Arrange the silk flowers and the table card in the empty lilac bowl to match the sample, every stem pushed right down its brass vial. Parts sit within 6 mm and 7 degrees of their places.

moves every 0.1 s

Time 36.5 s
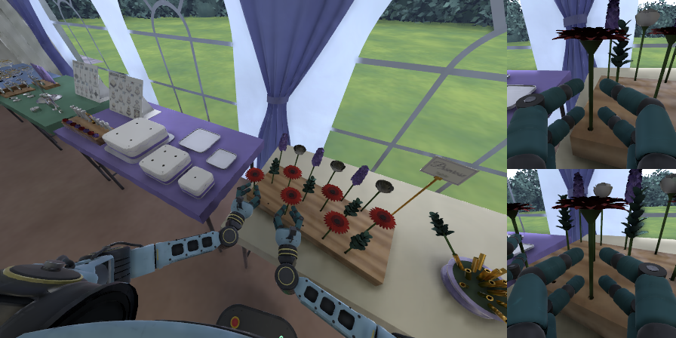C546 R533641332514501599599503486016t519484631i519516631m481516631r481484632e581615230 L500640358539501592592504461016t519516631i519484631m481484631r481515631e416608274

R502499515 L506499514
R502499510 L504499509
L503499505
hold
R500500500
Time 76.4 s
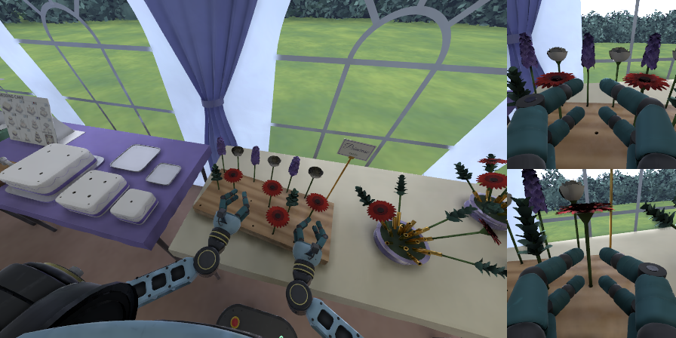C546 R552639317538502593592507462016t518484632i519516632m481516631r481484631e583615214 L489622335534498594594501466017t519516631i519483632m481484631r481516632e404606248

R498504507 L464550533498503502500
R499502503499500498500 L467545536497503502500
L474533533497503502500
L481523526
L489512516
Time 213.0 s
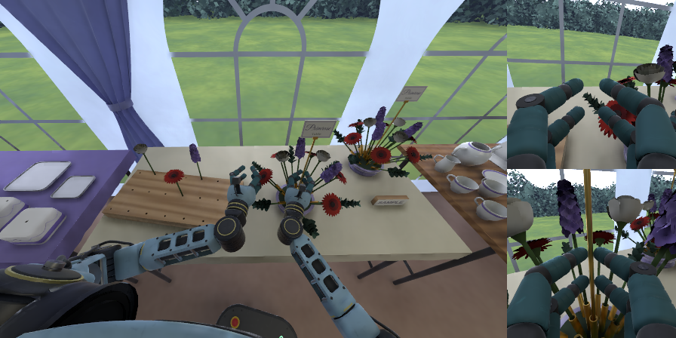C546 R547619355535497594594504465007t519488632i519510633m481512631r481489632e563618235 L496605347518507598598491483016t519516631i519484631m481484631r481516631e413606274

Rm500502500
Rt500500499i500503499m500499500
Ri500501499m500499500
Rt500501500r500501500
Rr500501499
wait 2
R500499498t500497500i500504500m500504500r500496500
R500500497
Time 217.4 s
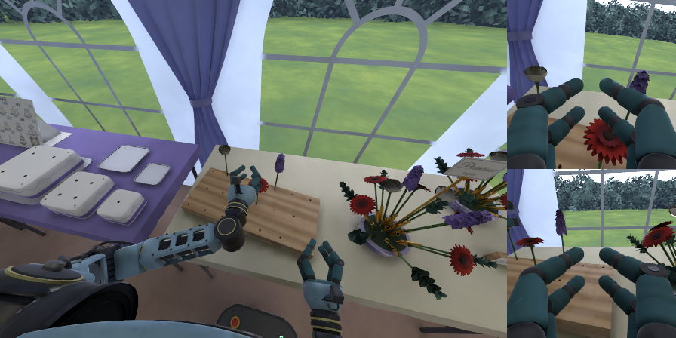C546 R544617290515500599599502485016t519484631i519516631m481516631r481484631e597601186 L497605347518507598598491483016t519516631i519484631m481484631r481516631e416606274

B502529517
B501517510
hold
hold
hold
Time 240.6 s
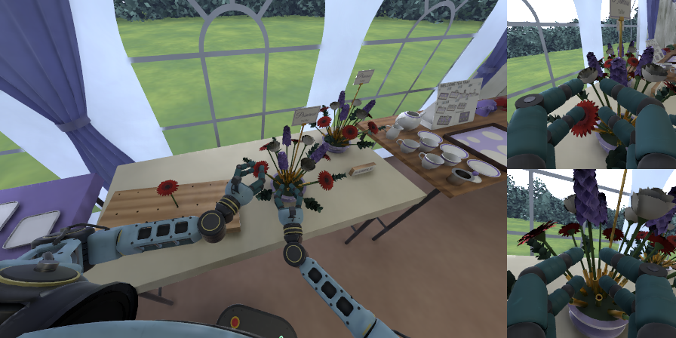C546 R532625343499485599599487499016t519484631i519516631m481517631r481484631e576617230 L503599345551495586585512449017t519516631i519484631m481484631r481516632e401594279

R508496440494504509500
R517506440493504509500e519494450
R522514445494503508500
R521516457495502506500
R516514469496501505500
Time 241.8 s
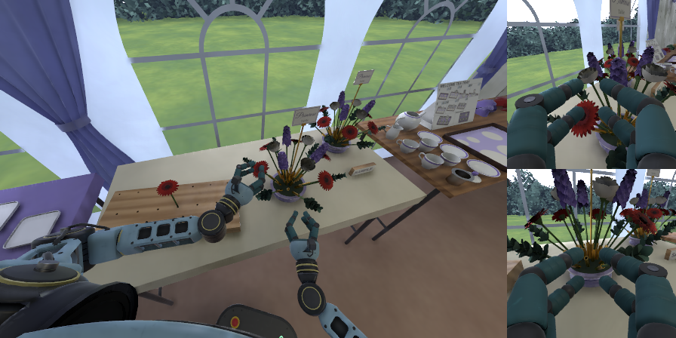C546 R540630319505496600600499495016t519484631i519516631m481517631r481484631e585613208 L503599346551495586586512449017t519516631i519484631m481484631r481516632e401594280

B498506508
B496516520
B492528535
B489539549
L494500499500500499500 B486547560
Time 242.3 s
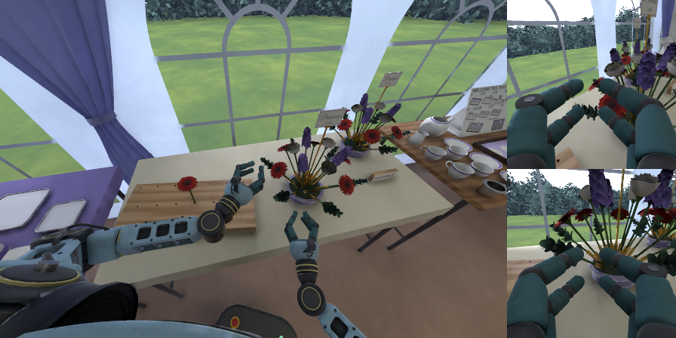C546 R539630319505496600600499495016t519484631i519516631m481517631r481484631e583613207 L502599345551496586586512450017t519516631i519484631m481484631r481516632e399594279

B484553567
B482557572
B481558574
B482556573
B484552568
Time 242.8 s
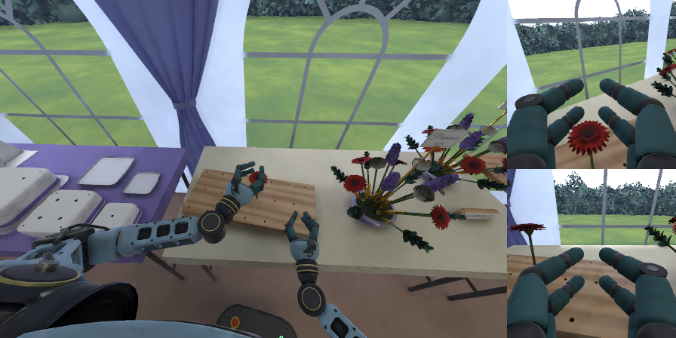C546 R540630319505496600600499495016t519484631i519516631m481517631r481484631e586613207 L503599345551495586586511450017t519516631i519484631m481484631r481516632e402594279

B486547560
B488539549
R503500499 L503499499 B491529536
B495517522
hold
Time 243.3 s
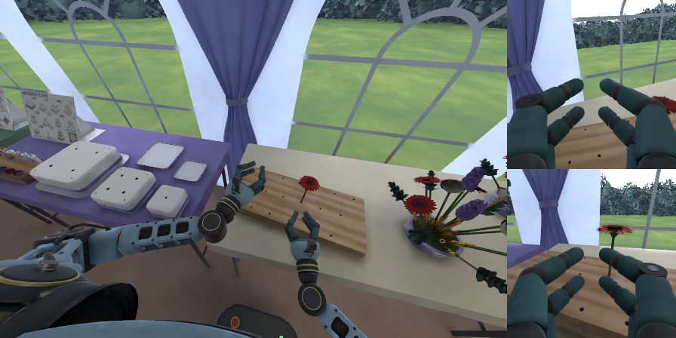C546 R541630319505496600600498495016t519484631i519516631m481517631r481484631e587613208 L504599345551495586586511449017t519516631i519484631m481484631r481516632e402594279

hold
hold
hold
hold
hold
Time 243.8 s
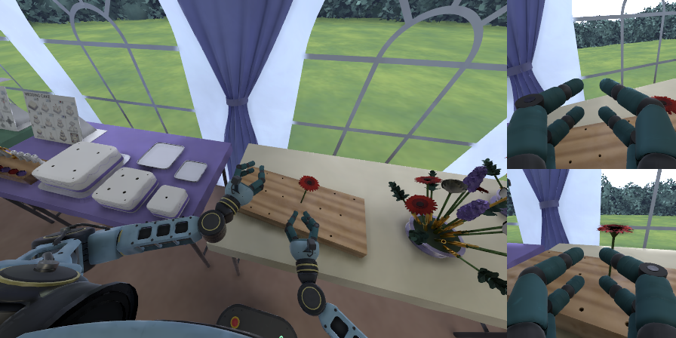C546 R540630319505496600600499495016t519484631i519516631m481517631r481484631e585613208 L503599346551495586586511450017t519516631i519484631m481484631r481516632e401594280

hold
hold
R504502505500503501500
R506504513499506501500
R511508525498512502500
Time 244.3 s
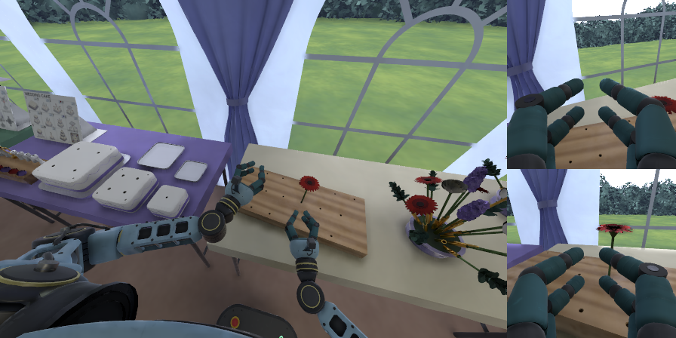C546 R541631321507496600600499493016t519484631i519516631m481517631r481484631e584614209 L503599346551495586586512450017t519516631i519484631m481484631r481516632e401594280

R515511536497517503500
R518513543496521503500
R518514544496521503500
R515512536497518502500
R511509526498513502500
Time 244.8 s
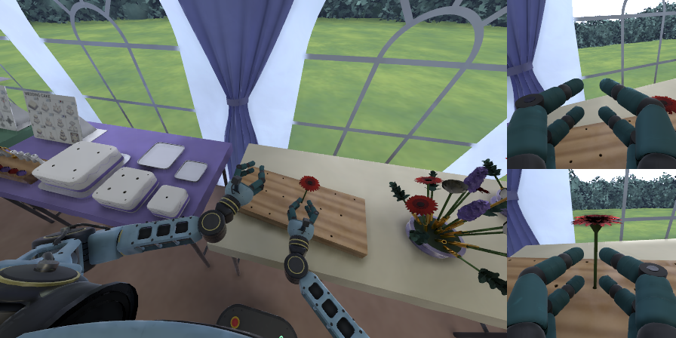C546 R548636336532501595595502468016t519484631i519516631m481517631r481483631e570619220 L503599346551495586586511450017t519516631i519484631m481484631r481516632e401594279

R507505514498508502500
R504502506
hold
hold
hold
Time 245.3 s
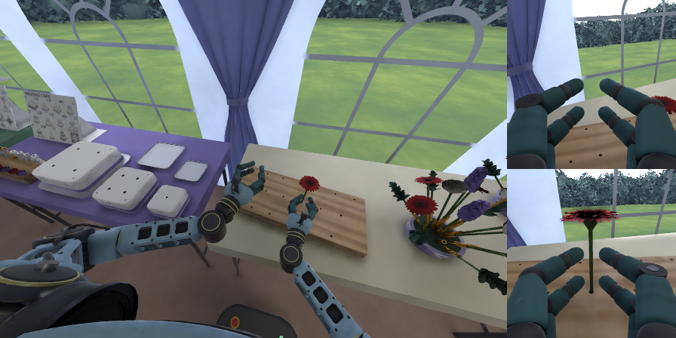C546 R550637340538503592592503462016t519484631i519516631m481517631r481483631e566619224 L503599346551495586586511450017t519516631i519484631m481484631r481516632e401594280

R502499505
R505499511
R507499517500500499500
R509500520e502498519
R509500519
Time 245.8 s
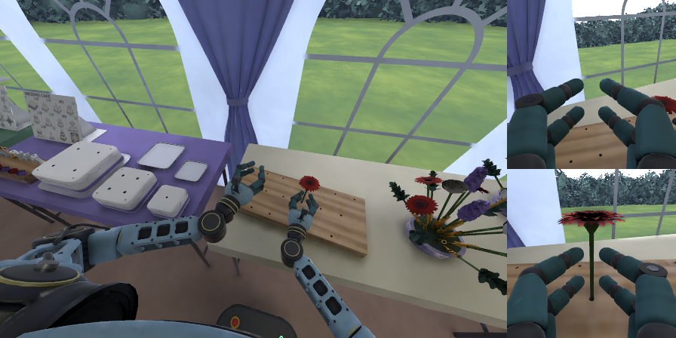C546 R551637344538503592592502462016t519484631i519516631m481517631r481483631e565619228 L503599346551495586586511450017t519516631i519484631m481484631r481516632e401594280

R508500518
R506500514
R504500510
R503499505
hold
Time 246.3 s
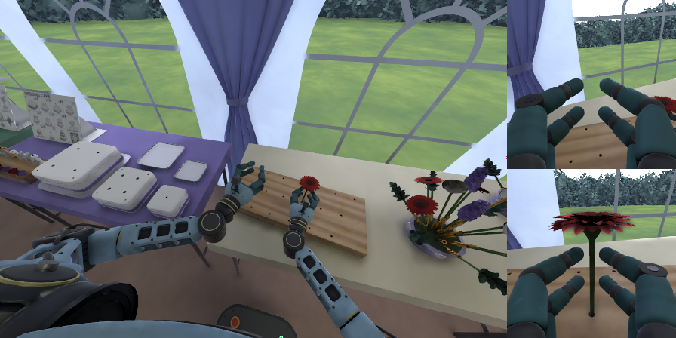C546 R554637350538502592592502462016t519484631i519516631m481517631r481483631e566618232 L503599345551495586586511450017t519516631i519484631m481484631r481516632e401594279

hold
hold
hold
R500500499t499505500i500495500m500496500r500506500
hold
Rt500505500i500495500m500496500
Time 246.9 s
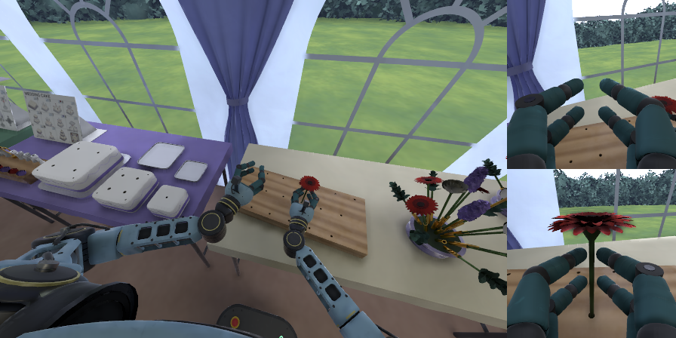C546 R554637350538503592592502462008t518488631i519512631m481514631r481488631e566618233 L503599345551495586586511450017t519516631i519484631m481484631r481516632e401594279

Rt500505500i500495500m500496500r500506500
Rt500505500i500495500m500496500r500506500
Ri500499500m500496500r500506500
Rt500500499i500500499m500496500r500500499
Rt500504498i500493497m500496498r500506497
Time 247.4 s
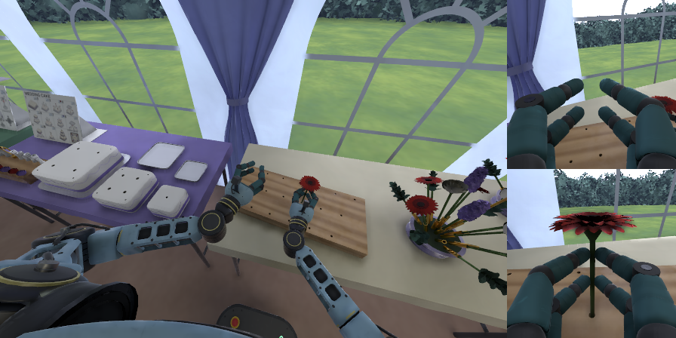C546 R554637350538503592592502462004t518491631i519511631m481510631r481491632e566618233 L503599345551495586586511450017t519516631i519484631m481484631r481516632e401594279

Ri500492497
Rm500496498
Ri500494498
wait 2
R501495499
R501490499
R501483499
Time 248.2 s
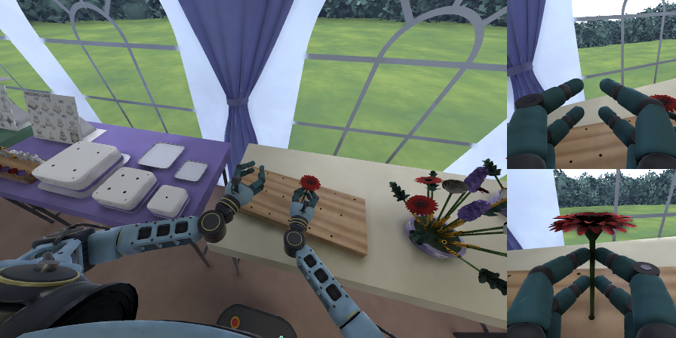C546 R554636350538503592592502462002t518492631i519510631m481510631r481491631e566618232 L503599345551495586586511450017t519516631i519484631m481484631r481516632e401594279

R501476499501500500500
R501472499
R501471499
R501472499
R501475497
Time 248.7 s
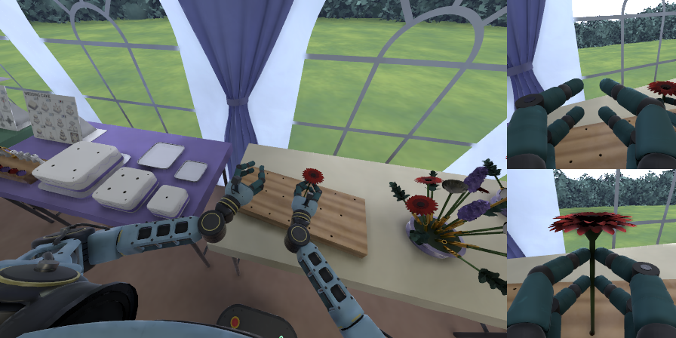C546 R554626350538502592592502462002t518492631i519510631m481510631r481492631e566618231 L503599345551495586586511450017t519516631i519484631m481484631r481516632e401594279

R503479488503500497500e508500492
R505483476507500494500e515500483
R507486458510500492500e523499469
R510488442511500492500e529497457
R512489432510499492500
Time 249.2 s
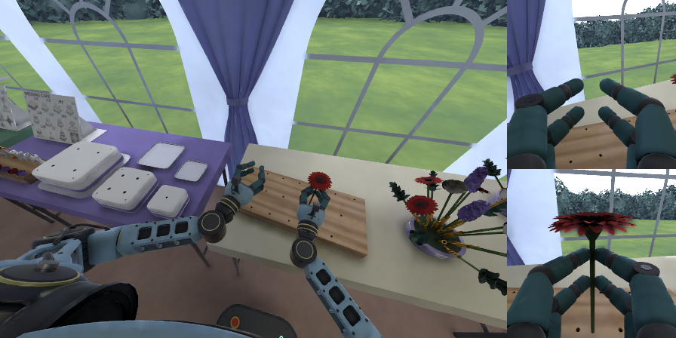C546 R556619337538491592593498462002t518492631i519510631m481510631r481492631e572618222 L503599345551495586586511449017t519516631i519484631m481484631r481516632e401594279

R514490427510499493500
R515490426510498493500
R516490426509498494500
R517489428509498494500
R517489433508498495500e540467461
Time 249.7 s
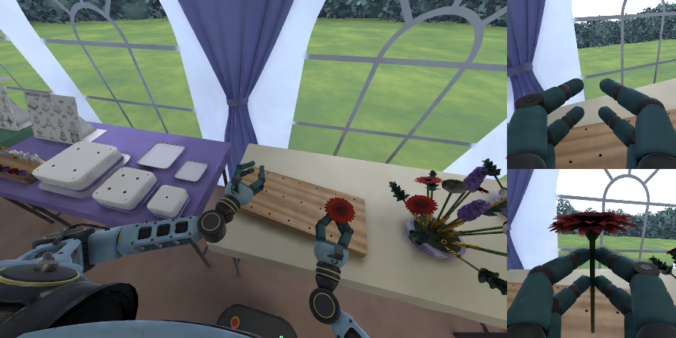C546 R562615309533478592593494465002t518492631i519510631m481510631r481492631e587611200 L503599346551495586586511449017t519516631i519484631m481484631r481516632e401594280

R514490445507498496500
R511492460505499497500
R506495476
hold
hold
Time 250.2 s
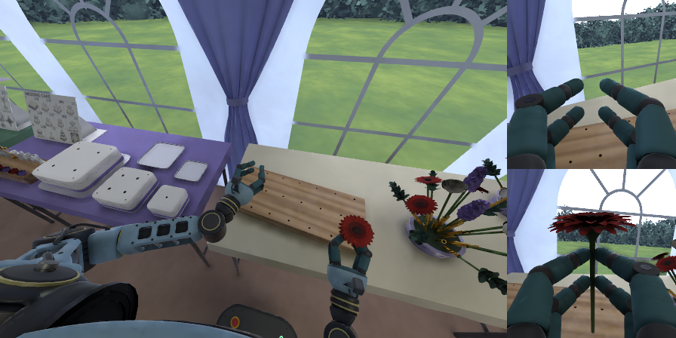C546 R566613296531472591594493466002t518492631i519510631m481510631r481492631e596602192 L503599346551495586586511450017t519516631i519484631m481484631r481516632e401594280

hold
R500499498501500500500
hold
hold
R500500499 B500499499
B503493494
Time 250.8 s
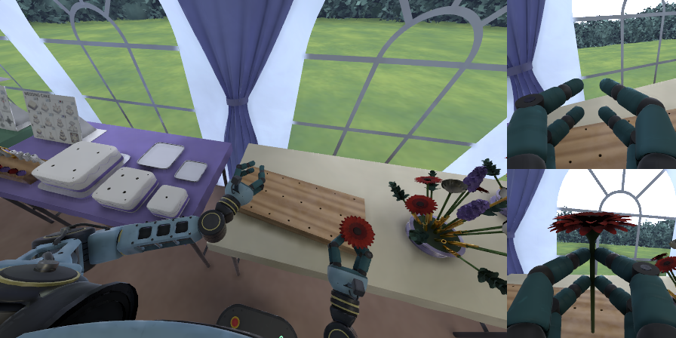C546 R566613296531472591594493466002t518492631i519510631m481510631r481492631e596602192 L503599346551495586586511450017t519516631i519484631m481484631r481516632e401594280

Rm500495498 B509481484
B515467473
B519455464
B522448458
B523445455
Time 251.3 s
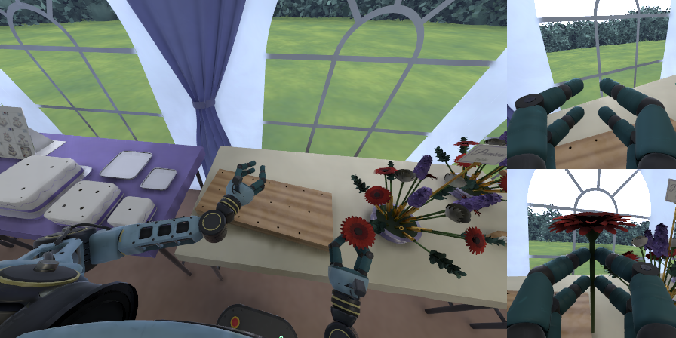C546 R566613296531472591594494466002t518492631i519510631m481510631r481492631e593602193 L503599346551495586586512449017t519516631i519484631m481484631r481516632e397594277

B522446455
B520451459
R498498498 B517460467
B512471477
B507485487
